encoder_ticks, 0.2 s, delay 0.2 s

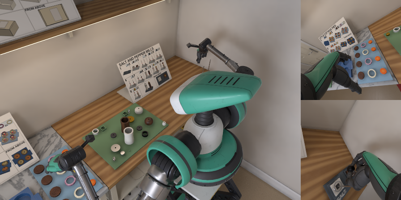R joints 85 84 -66 76 58 -75 46, 483 -671 195, 0 -2 -100, 57 -82 1, 10, tips 18 30 106, 18 64 108, 6 45 63, -10 43 56, -22 42 51. L joints -4 55 56 126 64 -108 16, 342 480 239, 0 0 -100, -96 -26 0, 96, tips 15 12 123, 21 -106 124, 4 -106 125, -13 -107 122, -28 -104 102. Torso joints 264. Base. Camera -231 600 1037, 52 -55 -65, -73 -69 0
3011,3007,1293,2908,2714,1193,2577,10,18,30,106,18,64,108,6,45,63,-10,43,56,-22,42,51,2006,2677,2681,3485,2772,822,2232,96,15,12,123,21,-106,124,4,-106,125,-13,-107,122,-28,-104,102,264,0,0,2048

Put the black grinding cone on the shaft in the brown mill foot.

3007,2983,1307,2765,2637,1159,2646,0,18,35,103,19,56,104,6,45,63,-10,44,55,-22,42,51,2006,2677,2681,3485,2772,822,2232,96,15,12,123,21,-106,124,4,-106,125,-13,-107,122,-28,-104,102,264,0,0,2048
